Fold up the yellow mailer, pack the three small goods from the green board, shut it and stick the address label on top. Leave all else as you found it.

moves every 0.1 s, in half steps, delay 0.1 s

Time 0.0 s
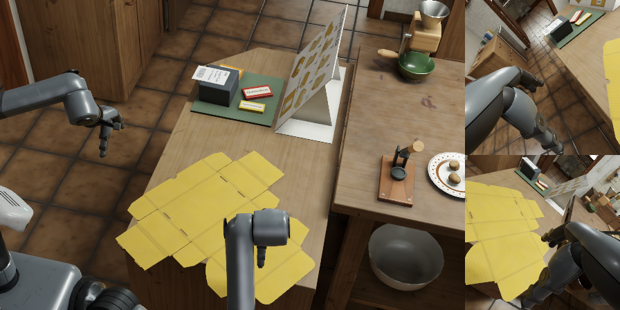C546 R529794464501600500522500597096t517487622i529606624m506607625r482607621e509808377 L425798554500600500479500402096t517513622i529394623m506393625r482393621e333756508

hold
R500496500 L500496500
R500484500e500484500 L500484500e500484500
R500468500e498468499 L500468500e500466500
R498454499e500456500 L498454499e500456500
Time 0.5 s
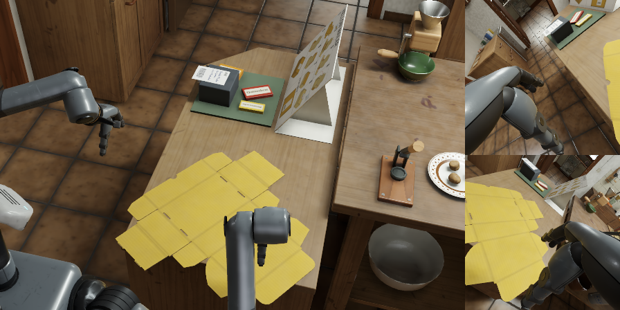C546 R529791464501600500522500597096t517487622i529606624m506607625r482607621e509806377 L425796554500600500479500402096t517513622i529394623m506393625r482393621e333755508

R498446499e503452503 L499446497e501454498
R500448500e503454503 L500448500e501454498
R500454500e502456501 L500454500e500456500
R500458500e500458500 L500458500e500458500
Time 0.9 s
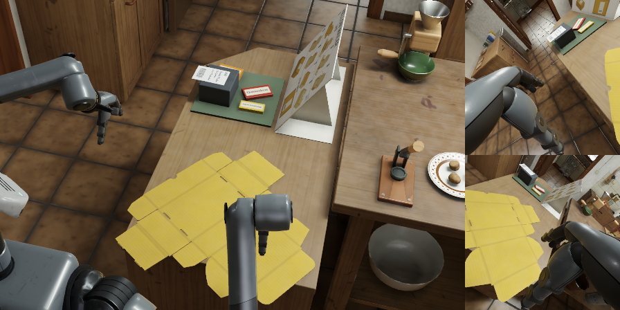C546 R529780464501600500522500597096t517487622i529606624m506607625r482607621e509796378 L425785554500600500479500402096t517513622i529394623m506393625r482393621e333745507

R500460500e499458497 L500460500e500460500
R500462500e499460497 L500462500e500460500
R500462500e498462499 L500464500e500462500
R500470500e497466497 L500470500e499464502
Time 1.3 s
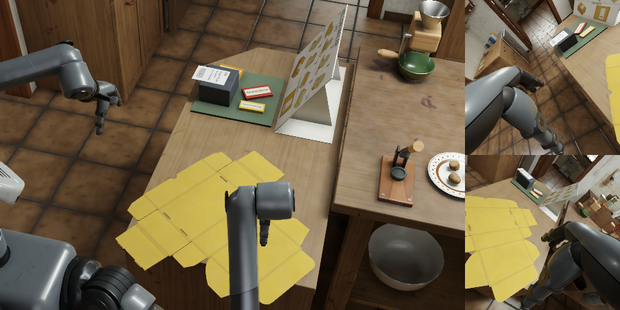C546 R529771464501600500522500597096t517487622i529606624m506607625r482607621e509787378 L425776554500600500479500402096t517513622i529394623m506393625r482393621e333736507

R500484500e495478496 L500484500e499476502
hold
hold
hold
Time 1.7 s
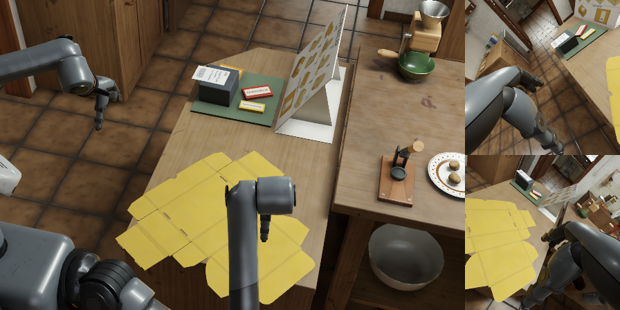C546 R529768464501600500522500597096t517487622i529606624m506607625r482607621e509782377 L425773554500600500479500402096t517513622i529394623m506393625r482393621e333731508

hold
hold
hold
L506504496498500495500
L517510492496502489500
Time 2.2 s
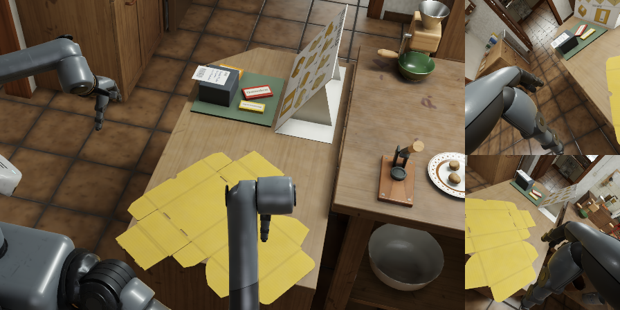C546 R529768464501600500522500597096t517487622i529606624m506607625r482607621e509782377 L425773553501600500479500402096t517513622i529394623m506393625r482393621e333731508

L528514486493502482500
L537518479489502476500
L546520474486502468500
L554522466480500461500e492532508
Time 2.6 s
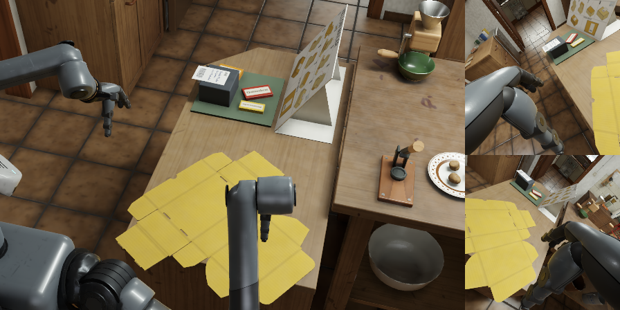C546 R529768464501600500522500597096t517487622i529606624m506607625r482607621e509782377 L431776550513599495477498403096t517513622i529394623m506393625r482393621e332735509

L561518459476498455500e491536507
L564510451470498448500e492542508
L566500448464496443500e484552506
L564488447458492436500e487556505
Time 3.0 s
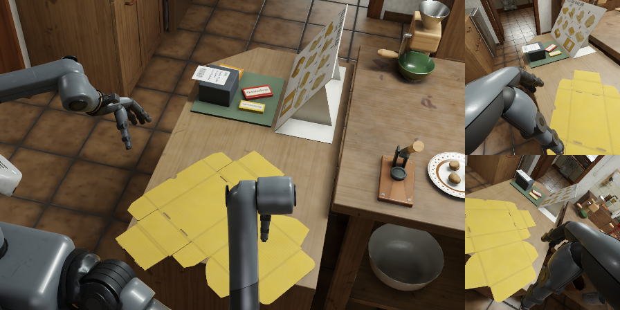C546 R529768464501600500522500597096t517487622i529606623m506607625r482607621e509782377 L446779541544587478475489404096t517513622i529394623m506393625r482393621e331743510

L558476446451490431500e481564503
L549458451444488428500e480568500
L534442460435486424500e482572497
L518430473427484421500e480582491
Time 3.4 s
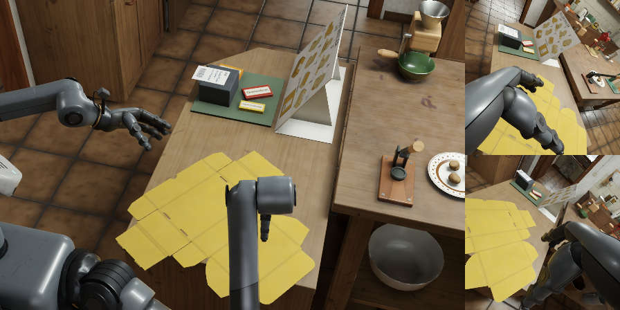C546 R529768464501600500522500597096t517487622i529606623m506607625r482607621e509782377 L461771528583536458470465411096t517513622i529394623m506393625r482393621e328755511

L497416492422482419500e478582486
R498500499 L471402512404480415500e473576482
L451394529387484419500e476562481
L439404546380492429500e479544482
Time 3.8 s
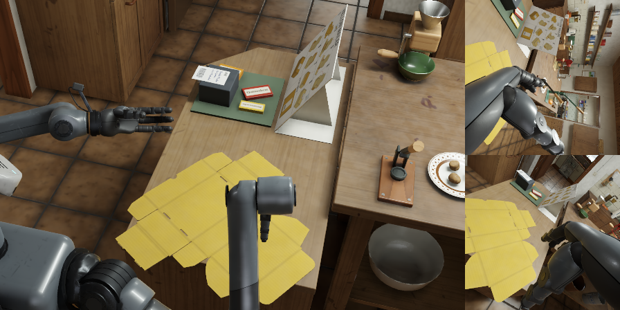C546 R529768464500600500522500597096t517487622i529606623m506607625r482607621e509782377 L459749528586456474450438439096t517513622i529394623m506393625r482393621e323771509

L434424559379498437500
L431450570380500440500
L429474578379498442500
L430500581380498444500
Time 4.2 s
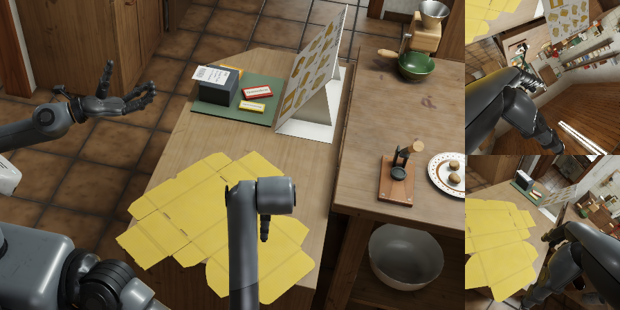C546 R529768464501600500522500597096t517487622i529606624m506607625r482607621e509782377 L444734543556425535420440497096t517513622i529394623m506393625r482393621e318779505

L432524577382498445500
L438548569383498448500e483534480
L445566557386498451500e483530480
L454580541390496457500e482524481
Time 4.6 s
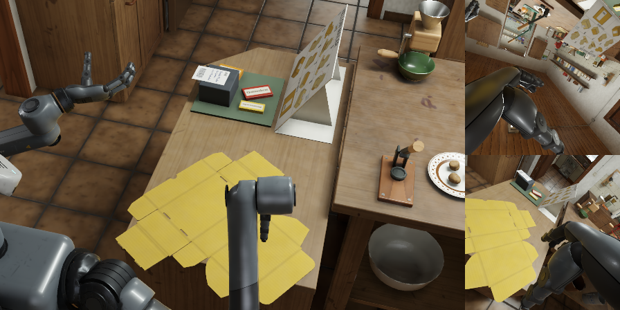C546 R529768464501600500522500597096t517487622i529606624m506607625r482607621e509782377 L428742561530466589405491529096t517513622i529394623m506393625r482393621e313784501

L460590526393494461500e484522482
L470594509398494463500e484520482
L476592494405492468500e483516484
L477590483411492475500e485514485
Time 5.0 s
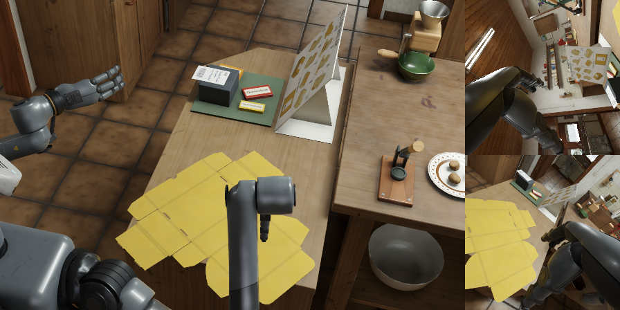C546 R529768464501600500522500597096t517487622i529606623m506607625r482607621e509782377 L420764566526532591408538512096t517513622i529394623m506393625r482393621e309789497

L475588478414488478500e486516483
L466590483416480483500e488518482
L451592492423474491500e489520480
L444584498434472496500e491520481
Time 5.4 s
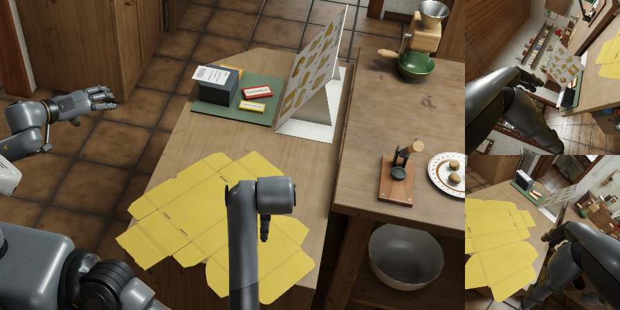C546 R529768464501600500522500597096t517487622i529606623m506607625r482607621e509782377 L413786561525578558417548472096t517513622i529394623m506393625r482393621e306793493

L445572500445472500500e492518483
L451560497454474502500e496516485
L459548493462480503500e497514488
L469536491471484503500e498510490
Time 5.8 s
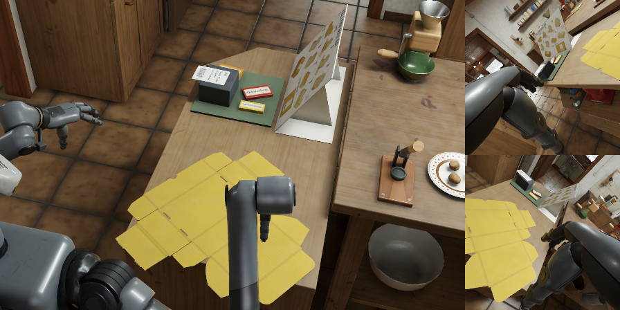C546 R529768464501600500522500597096t517487622i529606623m506607625r482607621e509782377 L403800559518594530425533442096t517513622i529394623m506393625r482393621e304797489

L477526492480488502500e499508493
L485516496488494502500
L492508499495498502500
hold
